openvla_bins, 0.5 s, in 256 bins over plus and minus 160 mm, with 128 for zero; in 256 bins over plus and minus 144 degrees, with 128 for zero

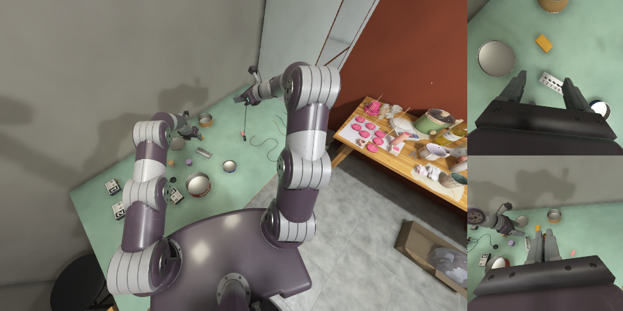R 18 -269 736, -66 -8 75, 59 -67 45, 8. L -237 -109 927, 5 21 98, 99 12 -8, 72. Base. Camera 841, 0 -56 -83

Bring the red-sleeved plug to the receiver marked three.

128 128 128 128 128 128 0 128 128 128 128 128 128 196 128 128 128
